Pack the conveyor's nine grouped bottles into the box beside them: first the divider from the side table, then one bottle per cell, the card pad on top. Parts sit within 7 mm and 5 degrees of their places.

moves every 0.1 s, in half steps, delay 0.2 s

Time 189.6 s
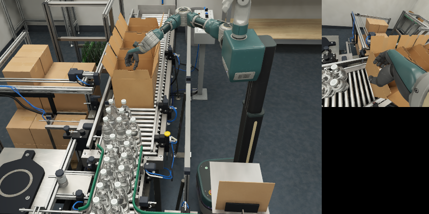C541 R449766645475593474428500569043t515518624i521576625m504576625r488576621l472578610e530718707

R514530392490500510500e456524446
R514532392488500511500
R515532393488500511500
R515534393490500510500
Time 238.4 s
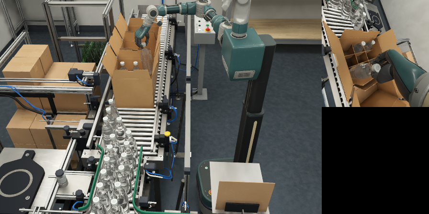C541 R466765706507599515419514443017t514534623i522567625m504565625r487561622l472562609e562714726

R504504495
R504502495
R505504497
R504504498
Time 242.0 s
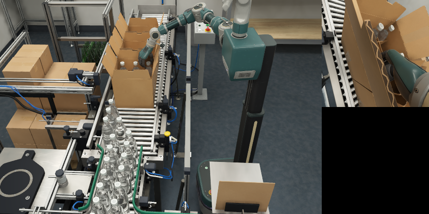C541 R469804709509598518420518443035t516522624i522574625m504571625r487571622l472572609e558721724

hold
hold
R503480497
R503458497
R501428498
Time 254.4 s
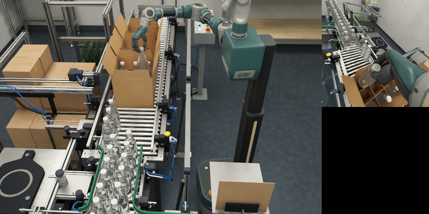C541 R465755674515594470420494441017t514533623i520564625m504565625r487560622l472562609e555719723

R503502497
hold
hold
hold
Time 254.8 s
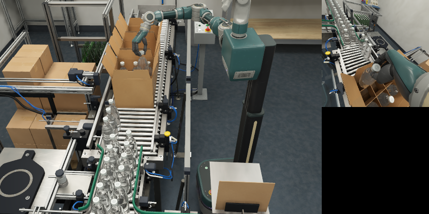C541 R465760673515594470420494441017t514533623i520564625m504565625r487560622l472562609e555719723

R504492498
hold
R505494497
R507494495
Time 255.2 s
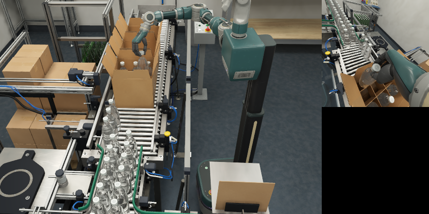C541 R465760673515594470420494441017t514533623i520564625m504565625r487560622l472562609e555719723

R509496495
R511496493499500502500
R514496493
R514496493
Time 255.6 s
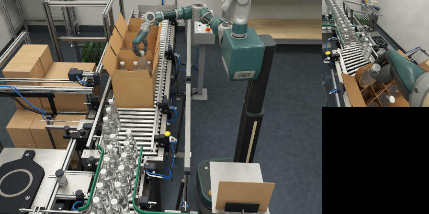C541 R465760673515594470420494441017t514533623i520564625m504565625r487560622l472562609e556719723

R511498493
R509500492t505528488m500489496
R508502494
R509502495
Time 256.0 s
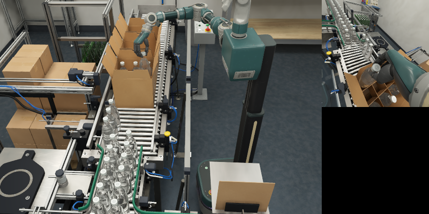C541 R467761672515594470420493441017t514533623i520564625m504565625r487560622l472562609e558719724

R508504496
R505504497
R504504498
R503504497
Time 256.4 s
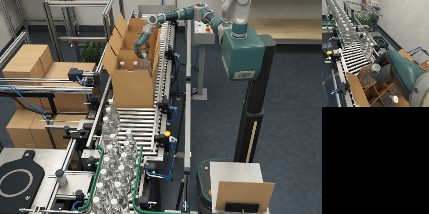C541 R468763671515594470420493441017t515533623i520564625m503565625r487560622l472562609e558720724

R503504497
R503504497t503527489i501480493m501491496
R504504498
R504504498
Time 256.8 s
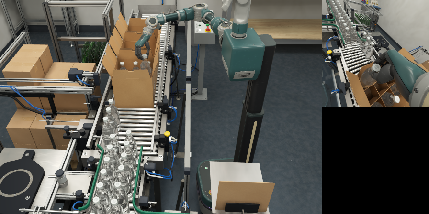C541 R468766671515594470420493441017t515533623i520564625m503565625r487560622l472562609e558720724

R504504498
Rt504526489i498483494
R503496497
hold
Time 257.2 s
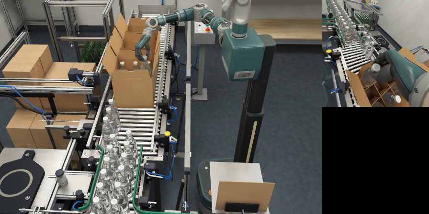C541 R468768671515594470420493441016t514533623i522563625m503565625r487560622l472562609e558721724

Rt505525490
hold
hold
hold
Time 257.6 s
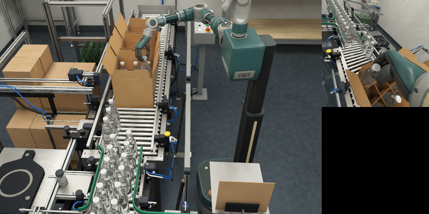C541 R468769671515594470420494441017t514533623i522564626m503565625r487560622l472562609e558721724

R501494498
hold
hold
R503492497
hold
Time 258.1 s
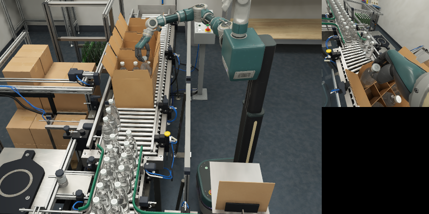C541 R468769671515594470420494441017t514533623i522564626m503565625r487560622l472562609e558721724

hold
R501506496501500498500
R497522495503500497500
R495538493502498494500
R494542492502498494500
